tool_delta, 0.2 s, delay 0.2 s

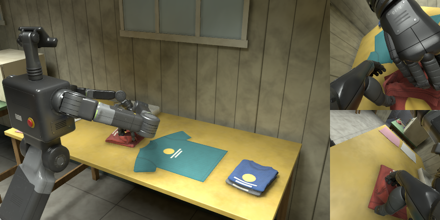R -234 847 1599, 3 100 -2, -83 3 55, 75, tips 15 2 125, 21 92 126, 4 92 125, -12 93 121, -28 94 107. L -181 848 1714, 3 100 -1, -94 3 35, 77, tips 15 -1 124, 21 -93 125, 4 -93 125, -12 -93 121, -28 -94 107. Base. Camera 905, -1 39 92, 100 2 0

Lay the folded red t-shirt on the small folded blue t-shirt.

R500501499506500499501t500500500i500501500m500501500r500500500l500500500 L500502499506500502500t500500500i500500500m500500500r500500500l499501500 B500500500
